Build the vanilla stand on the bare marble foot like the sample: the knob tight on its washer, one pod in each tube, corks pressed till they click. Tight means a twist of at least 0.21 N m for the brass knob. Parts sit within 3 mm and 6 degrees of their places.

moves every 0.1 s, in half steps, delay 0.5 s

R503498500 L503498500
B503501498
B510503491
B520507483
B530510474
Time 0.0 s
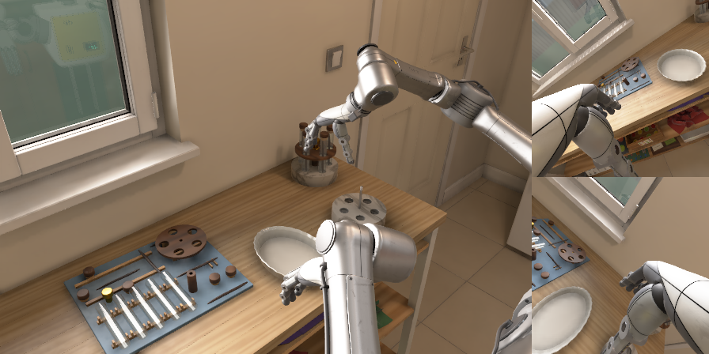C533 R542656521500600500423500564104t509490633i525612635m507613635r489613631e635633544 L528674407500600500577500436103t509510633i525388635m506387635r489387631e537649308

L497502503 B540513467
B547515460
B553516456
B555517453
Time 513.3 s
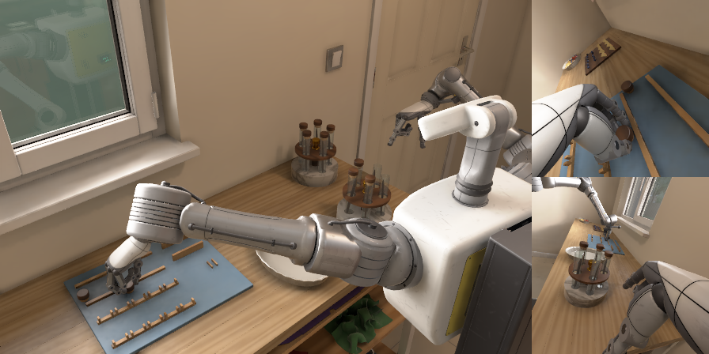C533 R618694602488593465403482484073t509490633i516612634m507547580r489543571e698685563 L411731481500600500576500564020t515470634i527433636m506433635r489456565e455633425

Lt502476492
Lt502476492
Lt502476492
Lt502476492m500510496
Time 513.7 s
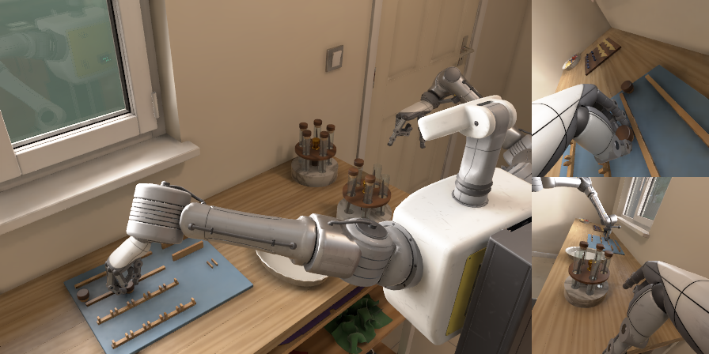C533 R618694602488593465403482484073t509490633i516612634m507547580r489543571e698685563 L411731481500600500576500564020t515470634i526433636m506433635r489455561e455633425

Lt502476492
Lt502476492
Lt502476492
L501494499t502476492
L501490499t502476492
L504460499t502476492
L509418503500502500500t502476492
L535400518500512500500t502476492
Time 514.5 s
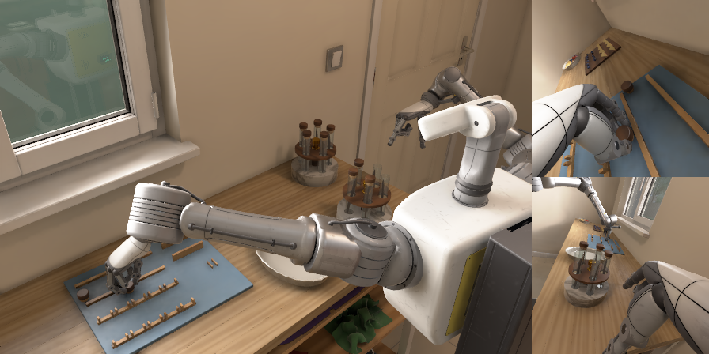C533 R618694602488593465403482484073t509490633i516612634m507547580r489543571e698685563 L411731481500600500576500564020t515470634i526433636m506433635r489454561e455633425

L575412540500524500500t502476492i497515495
L605436559500532500500t502476492
L619456567499538499500t502476492e507472527
L624466568499540499500t502476492e507474541
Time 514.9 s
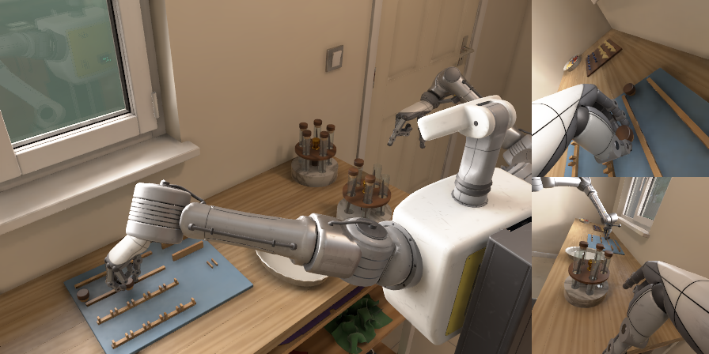C533 R618694602488593465403482484073t509490633i516612634m507547580r489543571e698685563 L411723482500600500577500564020t515470634i526433636m506433635r489454561e456630422

L625470570499540499500t502476492e507474547
L625470567500540497500t502476492e510478555
L626468568500540497500t502476492e513474564
L626468566500540497500t502476492e517474571
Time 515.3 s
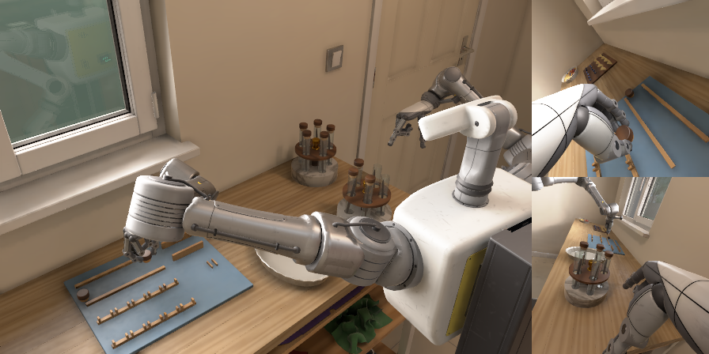C533 R618694601488593465403482484073t509490633i516612634m507547580r489543571e698685563 L430709492500600500588500547020t515470634i526433636m506433635r489454561e458624421

L629470566500540497500t502476492e520476576
L629470563500540497500t502476492e525474578
L631468561500540497500t502476492e530472580
L631468558500540497500t502476492e536470580
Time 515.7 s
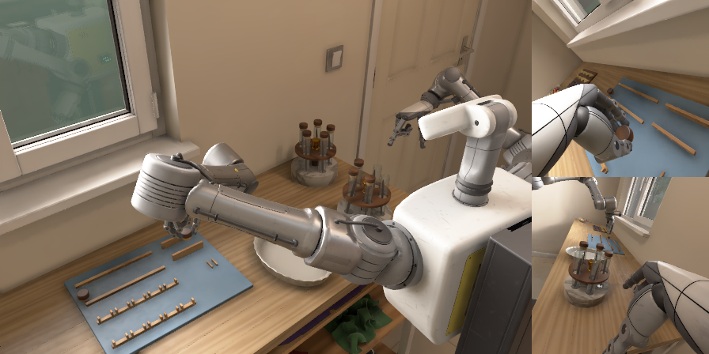C533 R618694602488593465403482483073t509490633i516612634m507547580r489543571e698685563 L455703506500600500598500521020t515470634i526433636m506433635r489454561e460619431

L631470556500540497500t502476492e540472582
L632470551500540497500t502476492e546472582
L633470550500540497500t502476492e551472579
L633470547500540497500t502476492e557474576
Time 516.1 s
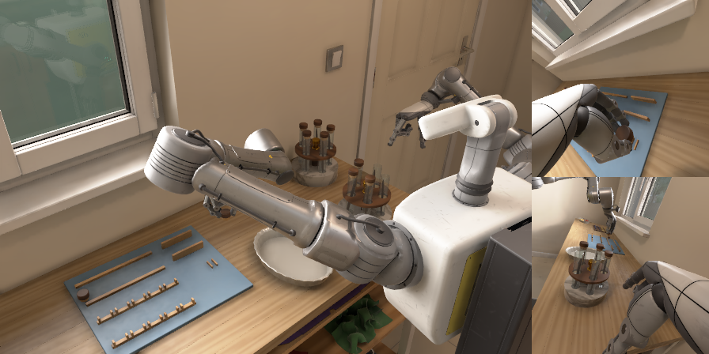C533 R618694602488593465403482483073t509490633i516612634m507547580r489543571e698685563 L481697519500600499600500493020t515470634i526433636m506433635r489454561e465613446

L636468544500540497500t502476492e560476573
L636468541500540497500t502476492e564478572
L636468539500540497500t502476492e567480569
L635470537500538497500t502476492e568484565
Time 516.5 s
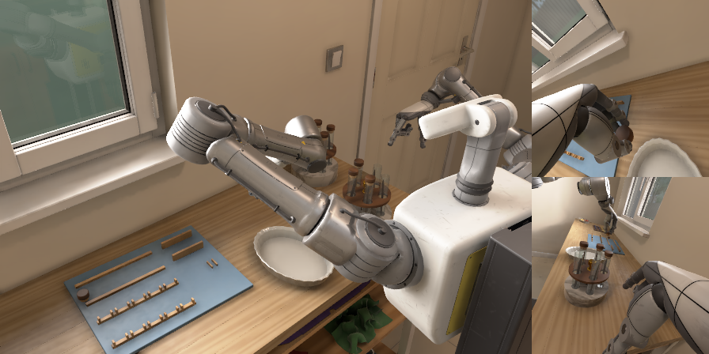C533 R618694602488593465403482483073t509490633i516612634m507547580r489543571e698685563 L508691531501600499594499466020t515470634i526433636m506433635r489454561e474606462

L636468536501538496500t502476492e571486562
L637470534501540496500t502476492e575490557
L637468534501540499500t502476492e575492555
L635472534501540499500t502476492e578498552
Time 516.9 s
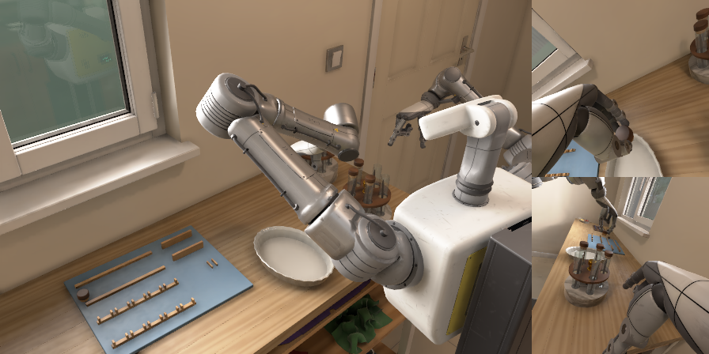C533 R619694602488593465403482483073t509490633i516612634m507547580r489543571e698685563 L539683541501600498579498438020t515470634i526433636m506433635r489454561e488601476

L630474533500538497500t501476492e575502549
L615490529501532496500t501476492e567512546
L595512523501528496500t501476492e557522545
L564534515503518497500t501476492
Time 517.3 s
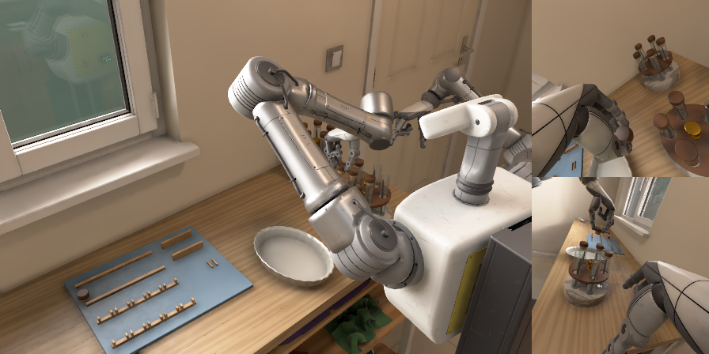C533 R619695602488593465403482483073t509490633i516612634m507547580r489543571e698685563 L563678547501600498562498421020t515470634i526433636m506433635r489454561e504597488

L528550505501510499500t501476492
L506550500t501476492
L499538499t501476492
L500518497t501476492
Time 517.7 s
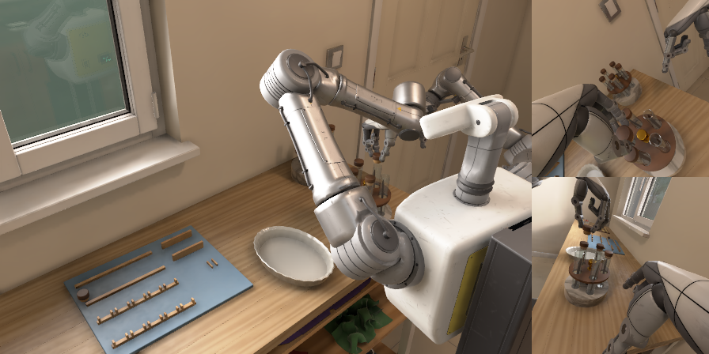C533 R619694602488593465403481483073t509490633i516612634m507547580r489543571e698685563 L587676554501600497542497409020t515470634i526433636m506433635r489454561e518598497

Lt501476492i497516494
Lt501476492
Lt501476492
L497500497t501476492
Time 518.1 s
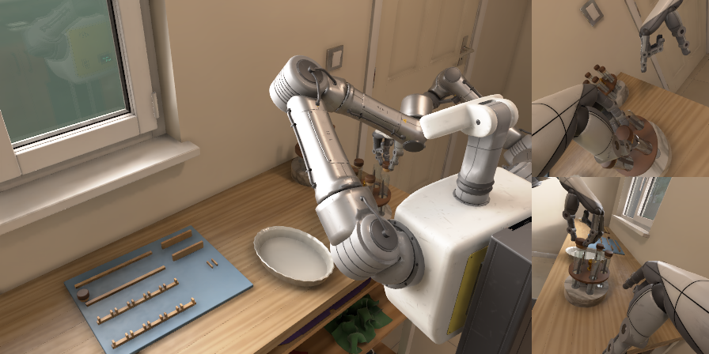C533 R618694602488593465403481484073t509490633i516612634m507547580r489543571e697685563 L591686555501600497538497407020t515470634i526433636m506433635r489454561e521604502

Lt501476492m500509496
Lt501476492
Lt501476492
Lt501476492
L499498496503500497500t501475492
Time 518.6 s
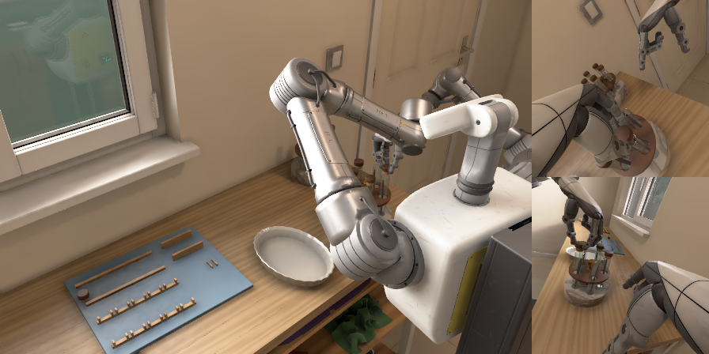C533 R619694602488593465403481484073t509490633i516612634m507547580r489543571e698685563 L591687555501600498538497407020t515470634i526433636m506433635r489454561e520605502

L496502496506500491500t501475492
L494506494506500491500t501475492
L496506496t501475492m500509497
L499506496501500499500t501475492
L501508496t501475492
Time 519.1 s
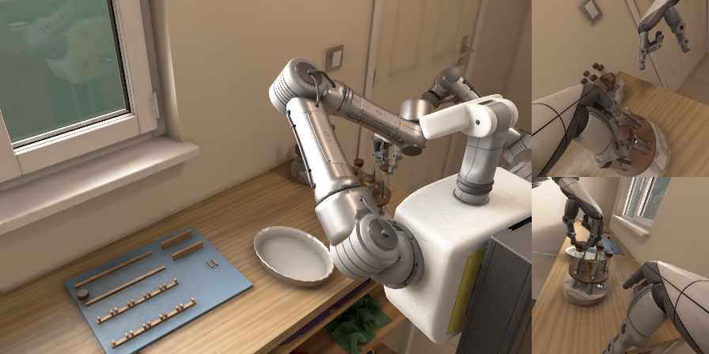C533 R619694602488593465403481484073t509490633i516612634m507547580r489543571e698685563 L591687555502600498538498407020t515470634i526434636m507433635r489454561e520605502

L500508497t501475492
L500508497t501475492
L499508496t501475492
L499508496t502475492
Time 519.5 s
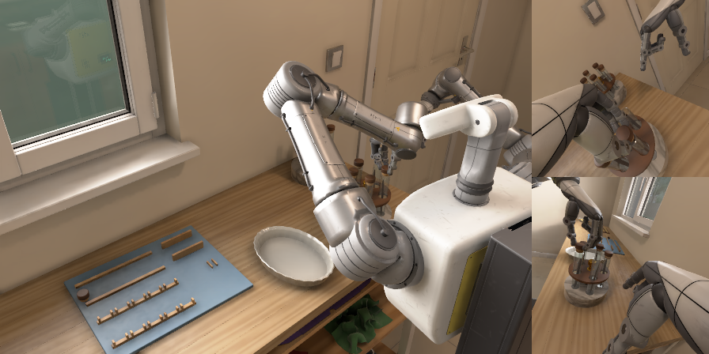C533 R618694602488593465403481484073t509490633i516612634m507547580r489543571e698685563 L590688555506600501538498407020t515470634i526434636m507433635r489454561e517607502

Lt502475492
Lt502475492
L500500497t502475492
Lt502475492
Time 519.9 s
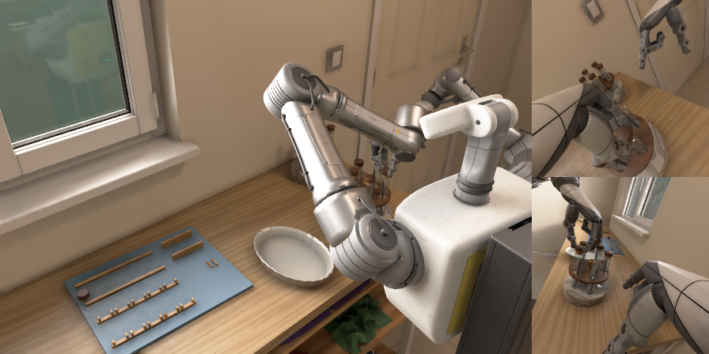C533 R619694602488593465403481484073t509490633i516612634m507547580r489543571e698685563 L591690555506600501538499407020t515470634i526434636m507433635r489454561e517608503

Lt502475492
Lt502475492
Lt502475492
Lt501479494i497513496m499508497
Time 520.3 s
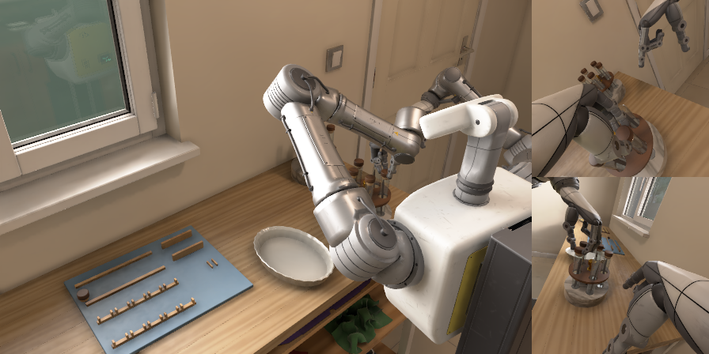C533 R619694602488593465403481484073t509490633i516612634m507547580r489543571e698685563 L591691555506600501538499407020t515470634i526434636m507433635r489454561e517609503

Lt500491498i499506499m500503499
Lt500501500i501500500m501500500
Li500499500m500499500
Lm500499500
Lt500500499i499499500m500499500
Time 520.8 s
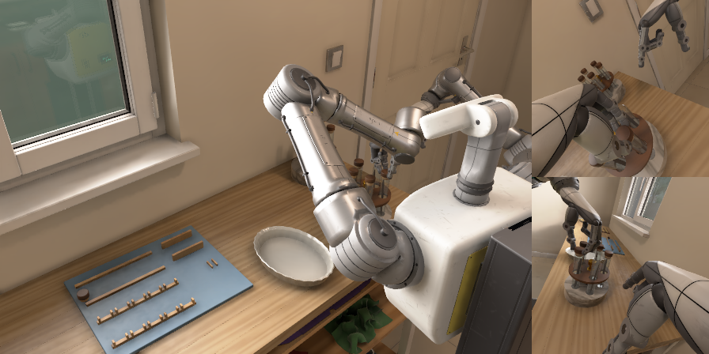C533 R619694602488593465403481484073t509490633i516612634m507547580r489543571e698685563 L591691555506600501538499407020t515470634i526433636m507433635r489454561e517609503

Lt500501500i500498500m500498500
Lt499505500i500493499m500493500r500501502
Lt499508500i500489499m500490500r500501505
Lt499506500r500501506
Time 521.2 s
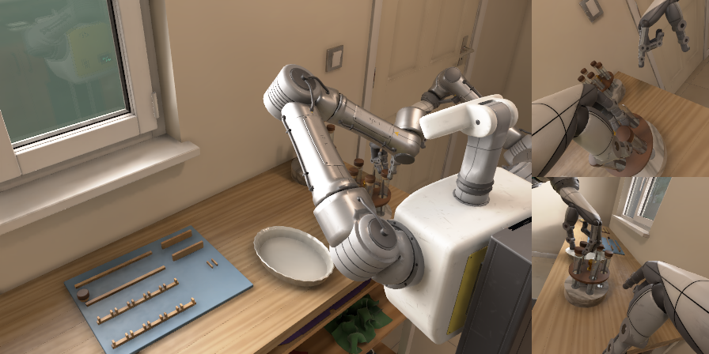C533 R619694602488593465403481484073t509490633i516612634m507547580r489543571e698685563 L591691555506600501538499407024t515472635i527432636m507431636r489454561e517609503

Lt500502500i499495500m499496500r500501506
Lt500499500r500501505
Lr500501504
Lt500499500
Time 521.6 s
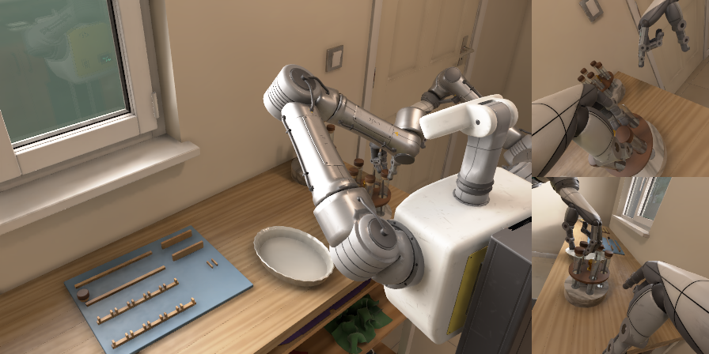C533 R619694602488593465403481484073t509490633i516612634m507547580r489543571e698685563 L591691555506600501538499407035t514477634i526425635m507425636r489455563e517609504

hold
Lr500500501
hold
Li500501500
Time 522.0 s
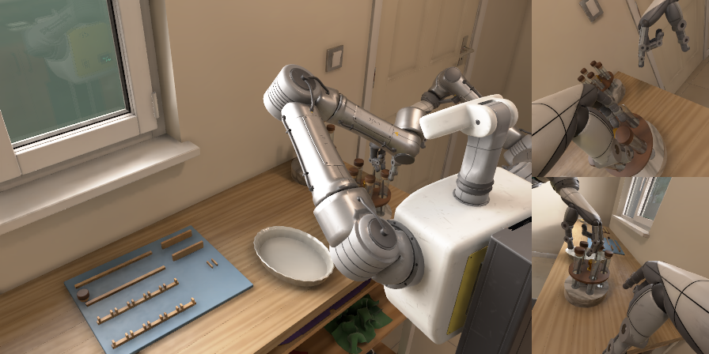C533 R619694602488593465403481484073t509490633i516612634m507547580r489543571e698685563 L591691555506600501538499407041t514478634i525420635m507421636r489456571e517609504

hold
L499498496
hold
hold
L499498496
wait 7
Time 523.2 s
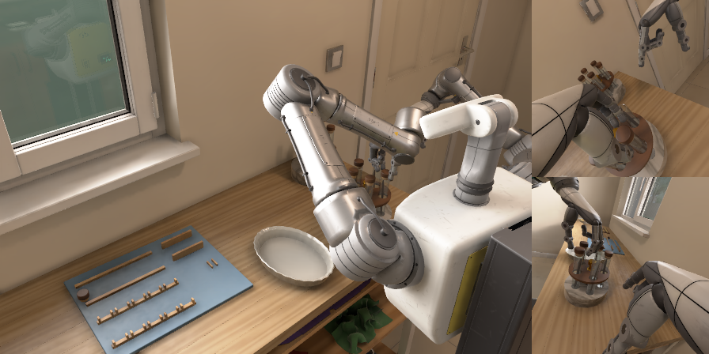C533 R619694602488593465403481484073t509490633i516612634m507547580r489543571e698685563 L590691554506600501538499407041t514478634i525421635m507421636r489456571e517609503

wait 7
L497480497i500499500
L490458496500498500500t500501500m500499500
L462438488500492500500e474460463
L428436476500484500500e452456447
L395460467500476500500e430472443
L374494463499472501500e420494444
L364516461499470501500e416508445
L364524461499470501500e416514443
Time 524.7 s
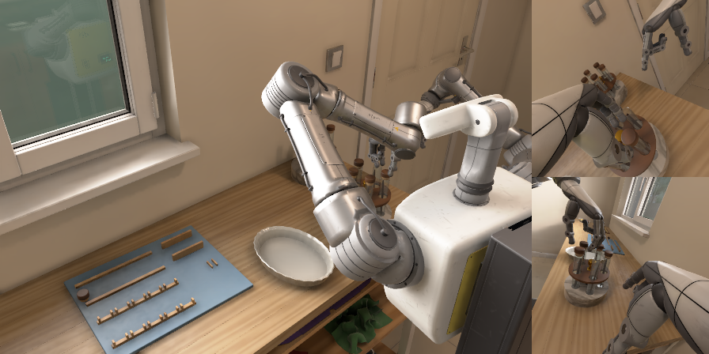C533 R619695602488593465403481484073t509490633i516612634m507547580r489543571e698685563 L586683553506600501541499409042t514479634i525420635m507420636r489456571e515604500

L365524460499470501500e419518440
L365524460497470503500e423522435
L365524460497470503500e426524433
L364526459497470503500e430526428
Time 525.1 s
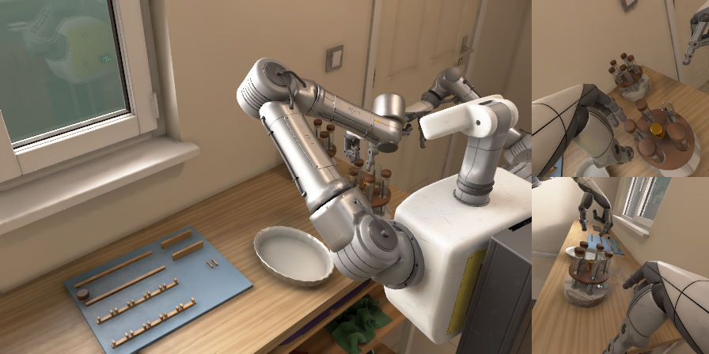C533 R618694602488593465403481484073t509490633i516612634m507547580r489543571e697685563 L564681547506600502556498417042t514479634i525420635m507420636r489456571e499601487

L365526457499468501500e434528424
L365524457499468501500e441530423
L367524456499470501500e447530420
L368524454499470501500e453530420
